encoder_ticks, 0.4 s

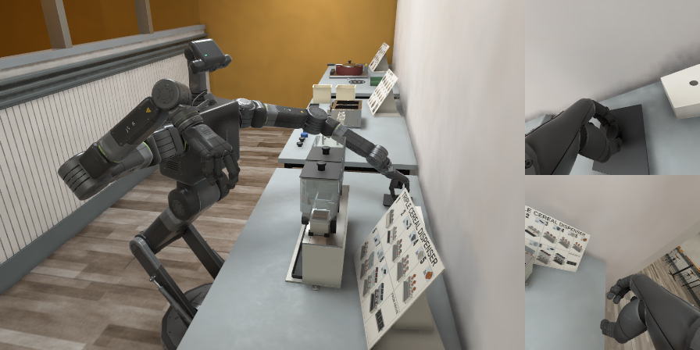R joints 111 75 -66 105 83 -95 30, 441 -399 454, 4 -2 -100, 100 -3 4, 36, tips 15 21 124, 24 73 125, 6 73 125, -10 40 66, -21 39 60. L joints 75 54 -96 52 59 -42 64, 589 564 29, 0 0 -100, -73 -69 0, 15, tips 15 -32 124, 24 -62 125, 6 -63 125, -10 -40 62, -21 -39 56. Torso joints 262. Base. Camera 1002 -1026 831, -53 75 -40, 83 56 -4
3310,2899,1294,3240,2997,971,2384,36,15,21,124,24,73,125,6,73,125,-10,40,66,-21,39,60,2896,2660,951,2642,2714,1568,2772,15,15,-32,124,24,-62,125,6,-63,125,-10,-40,62,-21,-39,56,262,0,0,2048

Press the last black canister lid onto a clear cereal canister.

3310,2899,1294,3240,2997,971,2384,36,15,21,124,24,73,125,6,73,125,-10,41,65,-21,39,60,2902,2666,952,2651,2714,1561,2770,0,16,-45,120,22,-55,123,6,-56,122,-10,-40,59,-21,-40,53,262,0,0,2048
